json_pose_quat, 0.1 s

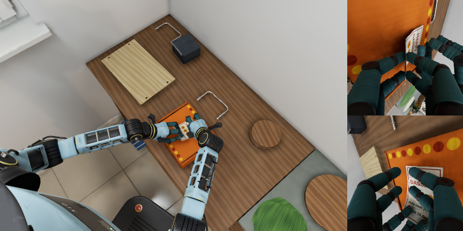R 588 18 906, 41 57 -71, -42 -57 -70, 12, tips 19 -14 131, 19 14 131, -19 14 131, -19 -13 131. L 514 43 900, 55 -52 -66, 60 -30 74, 0, tips 19 8 129, 19 -5 130, -19 -5 129, -19 7 130. Base. Camera 231 -164 1854, 33 26 -91, 55 -83 -4
{"right": {"position": [0.588, 0.018, 0.906], "rotation": [0.362, -0.879, 0.287, -0.117], "gripper": 0.012, "thumb": [0.019, -0.014, 0.131], "index": [0.019, 0.014, 0.131], "middle": [-0.019, 0.014, 0.131], "ring": [-0.019, -0.013, 0.131]}, "left": {"position": [0.514, 0.043, 0.900], "rotation": [0.395, 0.796, 0.440, 0.127], "gripper": 0.000, "thumb": [0.019, 0.008, 0.129], "index": [0.019, -0.005, 0.130], "middle": [-0.019, -0.005, 0.129], "ring": [-0.019, 0.007, 0.130]}, "base": [0.000, 0.000, 0.000]}

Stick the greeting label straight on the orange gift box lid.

{"right": {"position": [0.586, 0.018, 0.884], "ring": [-0.019, -0.014, 0.131]}, "left": {"position": [0.514, 0.044, 0.899], "thumb": [0.019, 0.004, 0.127], "index": [0.019, 0.000, 0.127], "middle": [-0.019, 0.002, 0.126], "ring": [-0.019, -0.004, 0.125]}}
